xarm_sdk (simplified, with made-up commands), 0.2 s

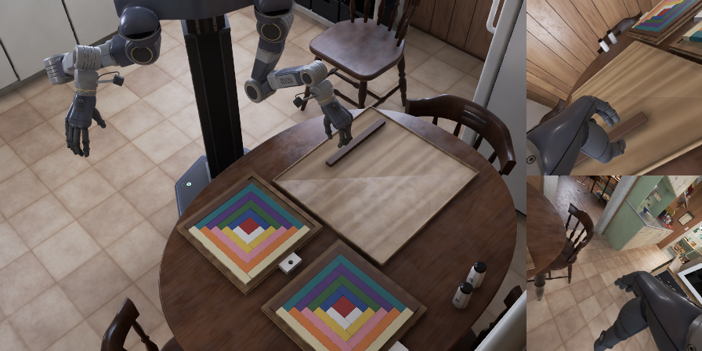R 332 -401 264, 0 0 -100, 88 -48 0, 96, tips 15 -12 123, 21 106 124, 4 106 125, -13 107 122, -28 104 102. L 343 346 73, 3 2 -100, -85 -52 -4, 32, tips 15 -23 124, 23 -71 125, 6 -70 125, -10 -40 66, -22 -39 60. Base. Camera 1575 -97 1434, -64 10 -76, 21 98 -5
right.set_servo_cartesian([331.7, -401.2, 263.8, -179.9, -0.1, 61.5])
right.set_gripper_position(850)
right.move_thumb(14.9, -12.0, 123.1)
right.move_index(21.1, 105.6, 124.2)
right.move_middle(3.9, 106.3, 125.3)
right.move_ring(-12.5, 106.7, 121.6)
right.move_little(-28.1, 104.4, 102.2)
left.set_servo_cartesian([342.7, 345.8, 73.3, -177.9, -0.2, -58.7])
left.set_gripper_position(284)
left.move_thumb(15.2, -23.4, 124.0)
left.move_index(23.2, -70.5, 125.5)
left.move_middle(5.8, -70.3, 125.0)
left.move_ring(-10.0, -40.0, 65.8)
left.move_little(-21.7, -39.3, 59.6)
base.move(0.0, 0.0, 0.0)

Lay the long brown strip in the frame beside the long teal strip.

right.set_servo_cartesian([331.8, -400.9, 263.6, -179.9, 0.0, 61.5])
left.set_servo_cartesian([329.3, 392.2, 71.1, -178.9, 0.1, -58.7])
left.set_gripper_position(282)
left.move_thumb(15.2, -23.1, 123.9)
left.move_index(23.2, -69.8, 125.4)
left.move_ring(-10.1, -40.0, 65.9)
left.move_little(-21.6, -39.8, 59.3)
base.move(0.0, -0.1, 0.0)
